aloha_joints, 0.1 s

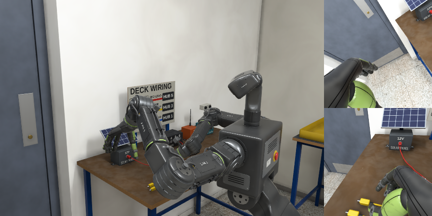R joints 90 19 -106 121 -153 70 -34, 437 84 61, 15 62 -77, 97 -23 1, 18, tips 15 24 124, 15 70 125, 6 44 74, -10 41 66, -21 39 59. L joints 26 98 11 119 97 -87 30, 361 391 281, -1 0 -100, -100 0 1, 96, tips 15 12 123, 21 -106 124, 4 -106 125, -13 -107 122, -28 -104 102. Torso joints 344. Base. Camera -366 1135 692, 58 -78 -23, -80 -60 0
[0.449, 1.713, 0.198, 2.073, 1.694, -1.511, 0.524, 1.00, 0.015, 0.012, 0.123, 0.021, -0.106, 0.124, 0.004, -0.106, 0.125, -0.013, -0.107, 0.122, -0.028, -0.104, 0.102, 1.569, 0.338, -1.859, 2.112, -2.676, 1.229, -0.588, 0.18, 0.015, 0.024, 0.124, 0.015, 0.070, 0.125, 0.006, 0.044, 0.074, -0.010, 0.041, 0.066, -0.021, 0.039, 0.059, 0.344, 0.000, 0.000, 0.000]

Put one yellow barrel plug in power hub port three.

[0.449, 1.713, 0.198, 2.074, 1.694, -1.511, 0.524, 1.00, 0.015, 0.012, 0.123, 0.021, -0.106, 0.124, 0.004, -0.106, 0.125, -0.013, -0.107, 0.122, -0.028, -0.104, 0.102, 1.536, 0.337, -1.876, 2.098, -2.716, 1.215, -0.577, 0.18, 0.015, 0.024, 0.124, 0.015, 0.070, 0.125, 0.006, 0.044, 0.074, -0.010, 0.041, 0.066, -0.021, 0.039, 0.060, 0.344, 0.000, 0.000, 0.000]
